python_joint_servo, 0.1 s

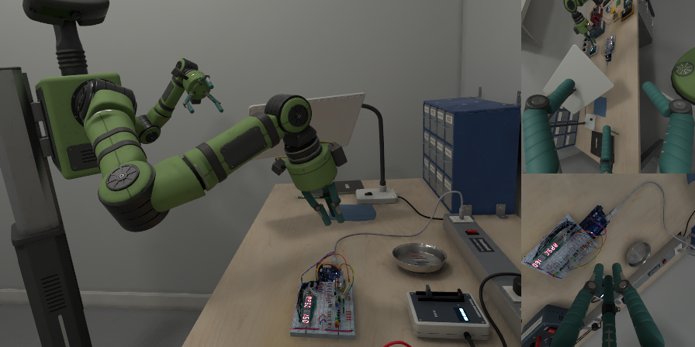R joints -24 59 45 104 -111 89 -137, 377 -548 163, 39 0 -92, 72 63 31, 16. L joints 58 33 -27 109 109 -88 128, 421 37 377, -11 -85 -52, -88 32 -34, 102. Torso joints 695. Camera -99 -1060 432, 51 82 -24, 83 -55 -10
right.servo_j([-0.420, 1.030, 0.793, 1.823, -1.944, 1.562, -2.391])
right.gripper.move(0.016)
left.servo_j([1.012, 0.579, -0.466, 1.899, 1.896, -1.544, 2.233])
left.gripper.move(0.102)
torso.move(0.695)

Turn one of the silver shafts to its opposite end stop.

right.servo_j([-0.367, 1.243, 0.491, 1.600, -1.852, 1.514, -2.637])
left.servo_j([1.012, 0.580, -0.466, 1.899, 1.896, -1.544, 2.232])
